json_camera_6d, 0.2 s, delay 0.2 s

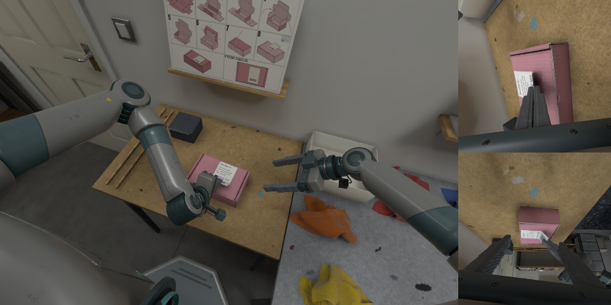R 146 76 705, -72 18 67, -40 68 -61, 100. L -41 109 776, 28 -12 95, -30 93 20, 0. Base. Camera 791, 1 -58 -82
{"right": {"position": [0.146, 0.076, 0.705], "rotation": [0.565, 0.708, 0.424, -0.397, 0.684, -0.612], "gripper": 0.100}, "left": {"position": [-0.041, 0.109, 0.776], "rotation": [0.914, 0.338, -0.224, -0.296, 0.933, 0.203], "gripper": 0.000}, "base": [0.000, 0.000, 0.000]}

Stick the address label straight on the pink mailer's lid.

{"right": {"position": [0.146, 0.076, 0.705], "rotation": [0.565, 0.708, 0.424, -0.397, 0.684, -0.612], "gripper": 0.100}, "left": {"position": [-0.042, 0.111, 0.776], "rotation": [0.913, 0.341, -0.224, -0.302, 0.934, 0.188], "gripper": 0.012}, "base": [0.000, 0.000, 0.000]}
